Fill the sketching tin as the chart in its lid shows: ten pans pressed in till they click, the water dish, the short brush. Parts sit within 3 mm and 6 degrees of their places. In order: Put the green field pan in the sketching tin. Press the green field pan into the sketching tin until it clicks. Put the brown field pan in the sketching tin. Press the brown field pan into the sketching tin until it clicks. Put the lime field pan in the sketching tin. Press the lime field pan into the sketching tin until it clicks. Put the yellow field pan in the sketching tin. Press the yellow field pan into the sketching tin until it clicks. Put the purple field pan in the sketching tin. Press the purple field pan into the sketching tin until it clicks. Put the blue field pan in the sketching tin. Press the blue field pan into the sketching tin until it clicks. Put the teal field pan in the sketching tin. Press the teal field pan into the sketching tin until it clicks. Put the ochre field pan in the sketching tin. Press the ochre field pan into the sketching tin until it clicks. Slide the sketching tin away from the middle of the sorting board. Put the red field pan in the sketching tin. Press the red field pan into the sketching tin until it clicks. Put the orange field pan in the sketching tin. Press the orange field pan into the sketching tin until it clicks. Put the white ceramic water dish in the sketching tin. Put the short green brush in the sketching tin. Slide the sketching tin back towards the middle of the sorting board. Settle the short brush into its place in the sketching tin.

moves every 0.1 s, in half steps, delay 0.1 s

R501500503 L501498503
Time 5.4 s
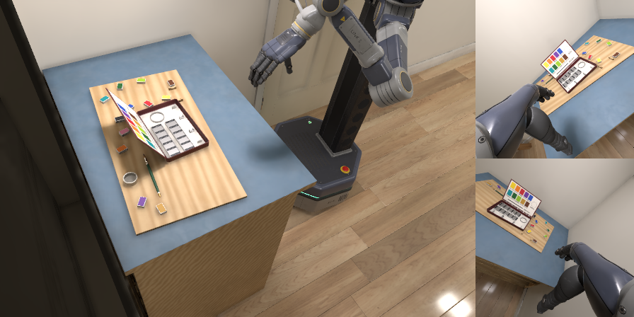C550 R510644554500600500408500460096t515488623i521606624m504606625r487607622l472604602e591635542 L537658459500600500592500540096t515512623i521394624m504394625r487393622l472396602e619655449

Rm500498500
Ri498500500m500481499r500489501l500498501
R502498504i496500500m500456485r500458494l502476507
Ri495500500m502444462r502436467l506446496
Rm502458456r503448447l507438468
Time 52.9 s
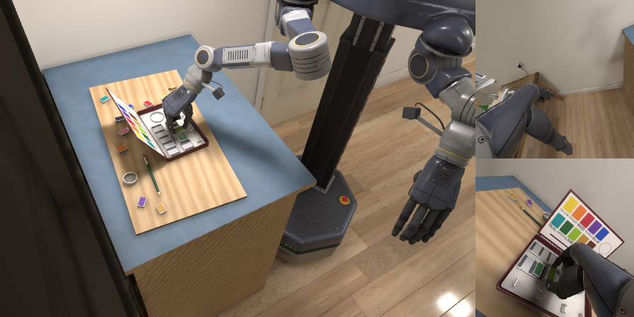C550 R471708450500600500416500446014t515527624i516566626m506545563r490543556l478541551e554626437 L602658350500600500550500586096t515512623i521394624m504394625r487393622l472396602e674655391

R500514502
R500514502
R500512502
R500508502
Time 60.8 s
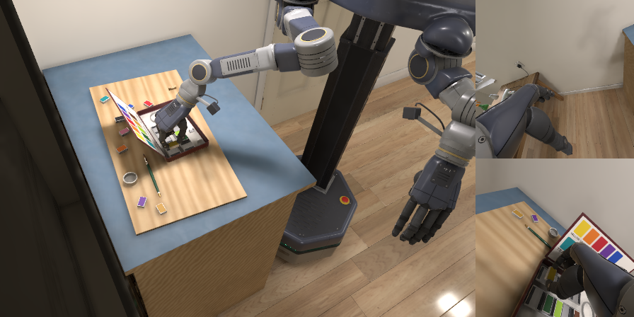C550 R469707432500600500416500445014t515527624i515566625m507545562r490543556l478541551e557624438 L602658350500600500550500586096t515512623i521394624m504394625r487393622l472396602e674655391

hold
hold
hold
R499506504
R498512501
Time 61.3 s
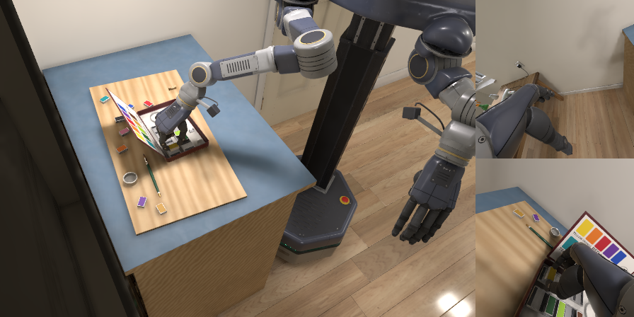C550 R469708431500600500416500445014t515527624i515566625m507546562r490543556l478541551e557625437 L602658350500600500550500586096t515512623i521394624m504394625r487393622l472396602e674655391

R498514501e494504499
R500512502
R500510502
R499508504
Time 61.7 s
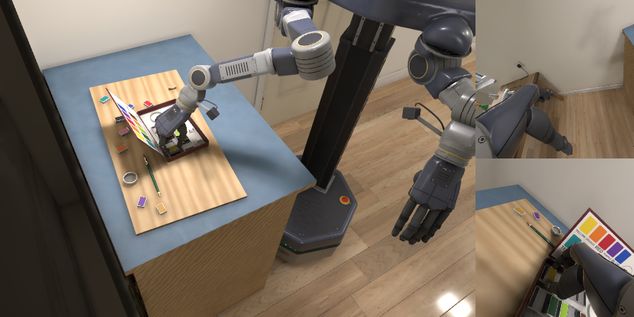C550 R468710431500600500416500445014t515527624i515566625m507546562r490543556l478541551e556626437 L602658350500600500550500586096t515512623i521394624m504394625r487393622l472396602e674655391

R500504502
R500504502
hold
hold
R500500502t501516496i503485496
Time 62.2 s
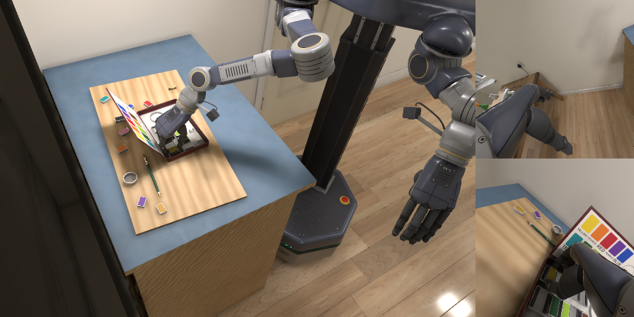C550 R468711431500600500416500445014t515527624i515566625m507546562r490543556l478541551e556627437 L602658350500600500550500586096t515512623i521394624m504394625r487393622l472396602e674655391

R500498502t500505499i501495499
R500496502t500499500i500501500
R501490502t500498500i499502500
R501482502t500497500i499503500
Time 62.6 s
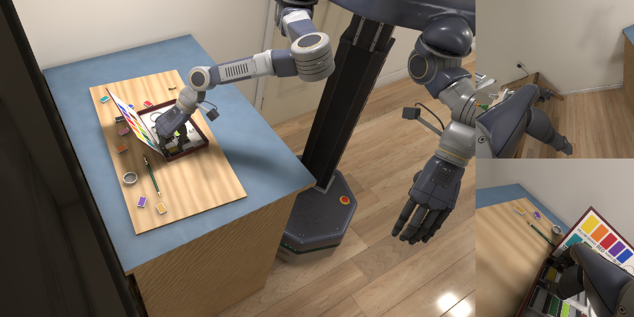C550 R468711431500600500416500445017t515525624i515567625m507546562r490543556l478541551e556627437 L602658350500600500550500586096t515512623i521394624m504394625r487393622l472396602e674655391

R501478504t500496500i500504500
R507482512503500497500i500504500m500499505r500498504l500500503
R516490518503500495500m500499506l500499503
R520498519504500493500m500500506r500498507l501498506e503484503
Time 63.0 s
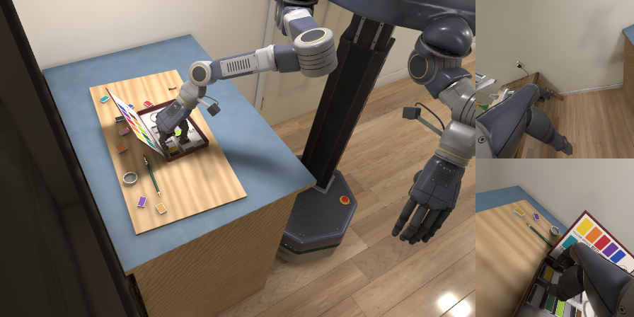C550 R470707433502600501416502445022t515521624i515572625m507545565r490542558l478541553e557624438 L602658350500600500550500586096t515512623i521394624m504394625r487393622l472396602e674655391

R520504519506500493500m500500506r500500504e501488502
R512508511m500499505r500500504l500500503
R505510505500500498500r500500502l500500502
R501514504r500500502l500500502
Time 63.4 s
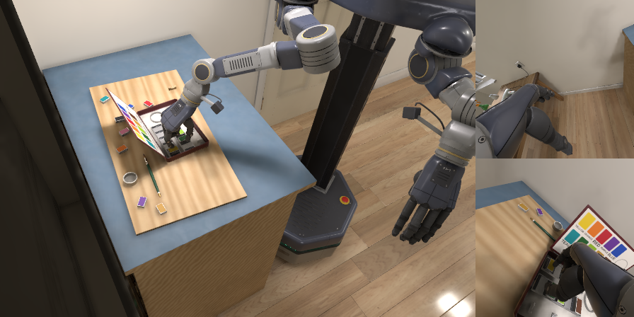C550 R473708436505600504417507445023t515521624i515573626m507544572r490541563l478540557e558622438 L602658350500600500550500586096t515512623i521394624m504394625r487393622l472396602e674655391

R500520502m499500502
R501526504r500499501
R503528505r500499501
R503520505i500503501
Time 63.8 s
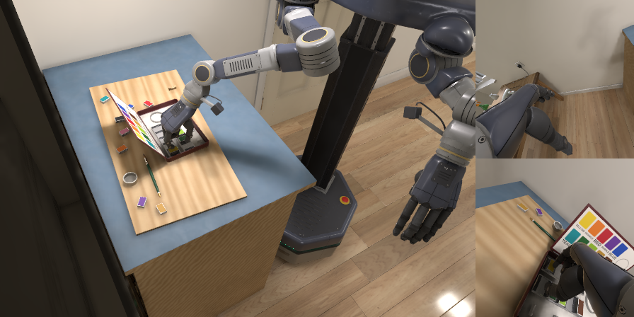C550 R473709435504600502416504446021t515521624i515570624m506543574r490541565l478539559e558624438 L602658351500600500550500586096t515512623i521394624m504394625r487393622l472396602e674655391

R505510505i500504501r500500501
R503498505e497486503
R503488503i500504501
R501486502
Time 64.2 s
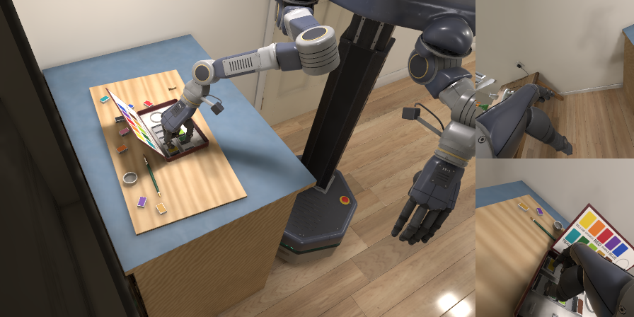C550 R473708435505600503416506445023t515521624i515574625m506544574r490540566l478539559e558622438 L602659350500600500550500586096t515512623i521394624m504394625r487393622l472396602e674655391

Ri500500501
Ri500498500
hold
R500498502t500496500i500502499
R500482492500498500500t501495500i500504500
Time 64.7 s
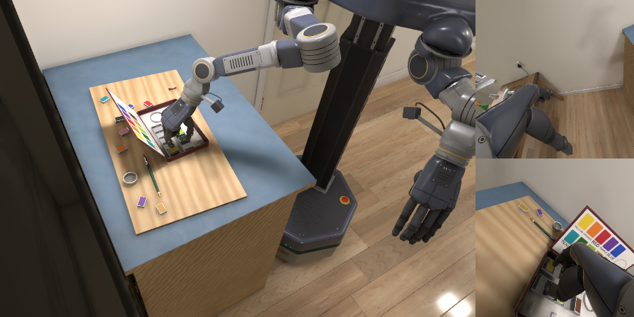C550 R473707435506600504417507445023t515521624i515573626m506544574r490540566l478539559e558621438 L602658350500600500550500586096t515512623i521394624m504394625r487393622l472396602e674655391

R503464478501494502500t500496500
R507456454503484505500
R509458434505474505500t500499500e517482506
R510466424506468508500e511490505
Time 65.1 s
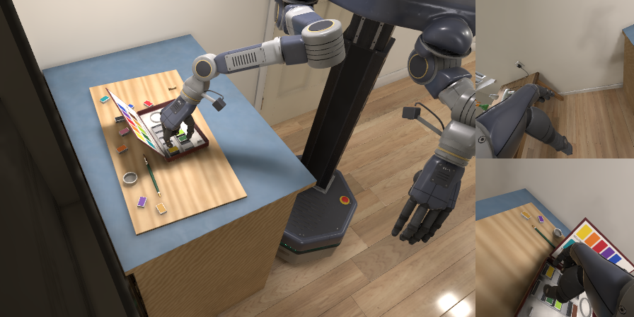C550 R474701430504600505420506441029t515517624i515577626m506544574r490540566l478539559e562618439 L602658350500600500550500586096t515512623i521394624m504394625r487393622l472396602e674655391

R506474421504466509500e508504500
R498488419504464509500e493516494
R486500421504464509500e478522491
R469500429502466511500e459522490
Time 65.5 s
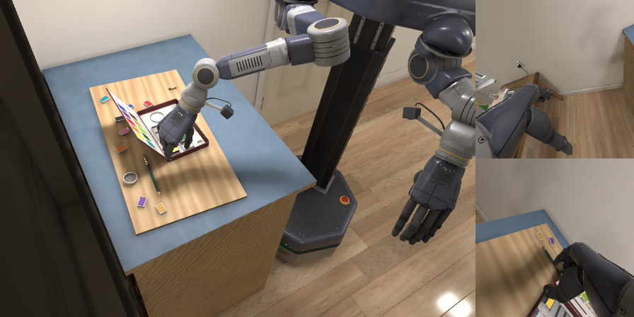C550 R475695412495599510437505422029t515516624i515577626m506544574r490540566l478539559e563618440 L602658350500600500550500586096t515512623i521394624m504394625r487393622l472396602e674655391

R455492436502466511500e442516493
R448484443502466511500
R444484448500466510500
R444498452498464510500
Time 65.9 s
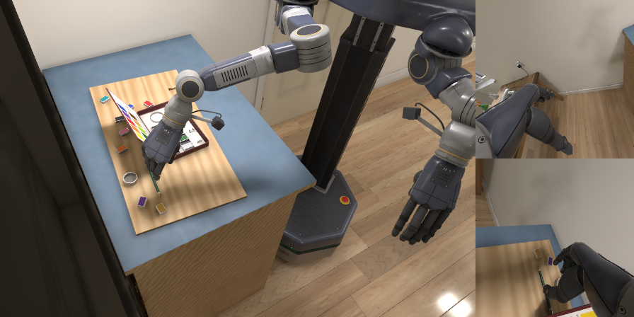C550 R464693395484598510463503407030t515516624i515577626m506544574r490540566l479539559e548623438 L602658350500600500550500586096t515512623i521394624m504394625r487393622l472396602e674655391

R447520457498466510500
R462548469498472510500e437536506
R477564482498480508500
R489554493497490503500
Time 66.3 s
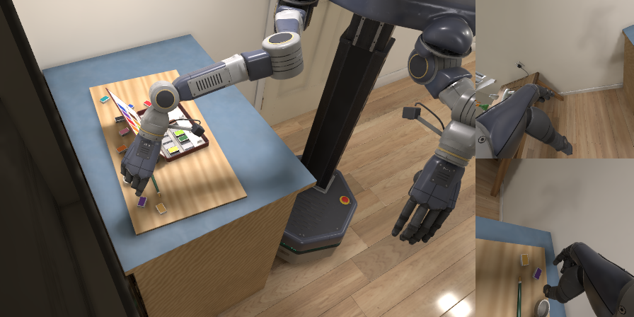C550 R455698387476597505483501401030t515516624i515577626m506544574r490540566l479539559e537629438 L602658350500600500550500586096t515512623i521394624m504394625r487393622l472396602e674655391

R496538501
R500522502
R500514502
hold
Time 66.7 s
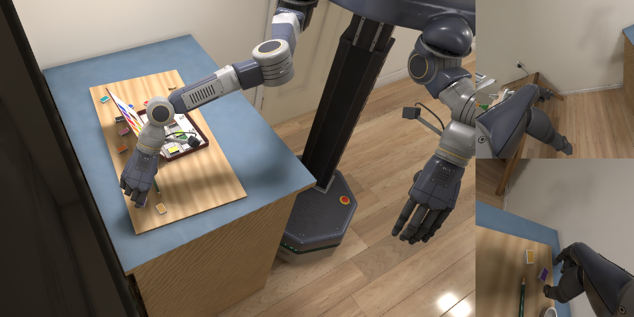C550 R453708385475597503488500401030t515516624i515577626m506544574r490540566l478539559e534634439 L602658350500600500550500586096t515512623i521394624m504394625r487393622l472396602e674655391

R501502504
hold
hold
R499504504t500505500i500495500
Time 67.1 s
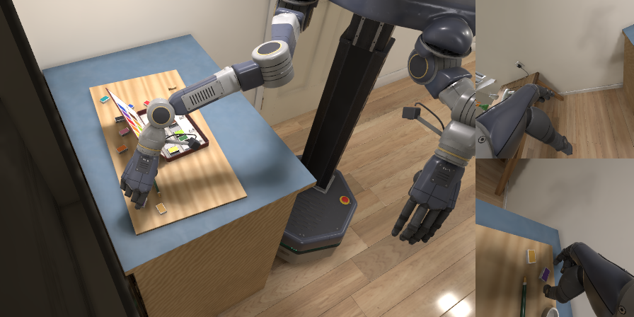C550 R453709385474597503488500401030t515516624i515577626m506544574r490540566l478539559e534635439 L602658350500600500550500586096t515512623i521394624m504394625r487393622l472396602e674655391

R499512504i500494500
R499518504t500505500i500494500
R500520502t500504500i500494500
R501516502t500504500i500494500
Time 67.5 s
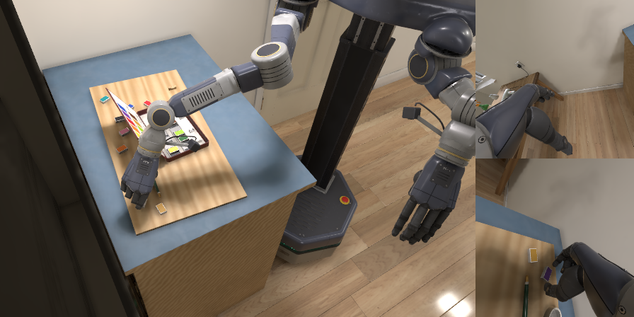C550 R453711386474597503488500401023t515520624i516572626m506544574r490540566l478539559e533636439 L602658350500600500550500586096t515512623i521394624m504394625r487393622l472396602e674655391

R501510502t500504500i500493500
R501504502t500504500i500493500
Rt500501500i500493500
Rt500507499i500492498m500500499r500500499
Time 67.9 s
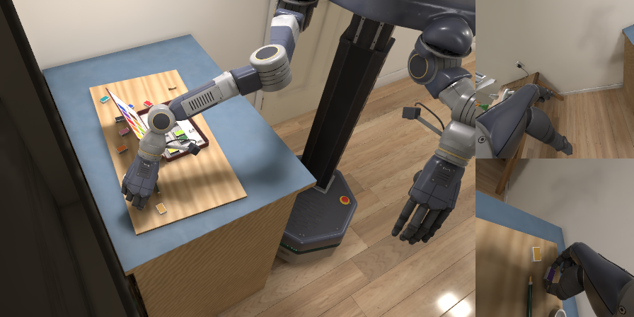C550 R453714386474597503488500401016t515524625i516566626m506544574r490540566l478539559e533638439 L602658350500600500550500586096t515512623i521394624m504394625r487393622l472396602e674655391

R501498504t501515496i502485494m501500497r500500497l500500498
R504488509t502522494i503480492l501500497e502486500
R510474517500502500500i503482493m500500497r500500497
R528464537500510500500t502522494i503480494m500500497r500500497l501501498
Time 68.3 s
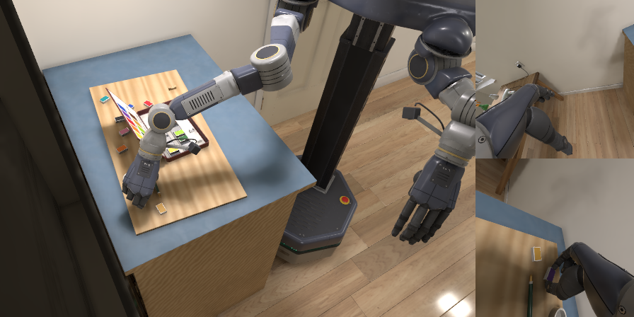C550 R453713386474597503488500401015t515524624i515564625m507544572r490540564l479539558e533637439 L602658350500600500550500586096t515512623i521394624m504394625r487393622l472396602e674655391

R545458560500518500500m500500497r500500497l501500498
R557460573500528500500m500500497r500500497l500500498e586452493
R557462579502534500500e590452501
R556466585502538500500i504480493m500500497r500501497l500500498e586456508
